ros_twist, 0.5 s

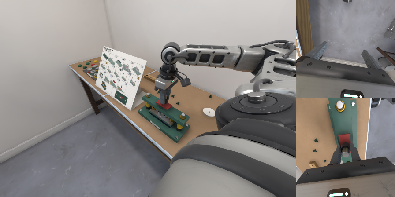R 316 -396 936, 0 0 -100, -9 100 0, 27. L 450 187 1143, 0 0 -100, 0 100 0, 110. Base. Head -46 40. Camera 99 -61 1271, 53 -55 -64, -72 -70 0

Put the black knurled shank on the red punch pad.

right_twist: {linear: {x: 0.000, y: 0.000, z: -0.012}, angular: {x: 0.00, y: 0.00, z: 0.00}}
right_gripper: {position: 0.000}
left_twist: {linear: {x: 0.000, y: 0.000, z: 0.000}, angular: {x: 0.00, y: 0.00, z: 0.00}}
left_gripper: {position: 0.110}
cmd_vel: {linear: {x: 0.000, y: 0.000}, angular: {z: 0.000}}
head: {pan: 0.00, tilt: 0.00}
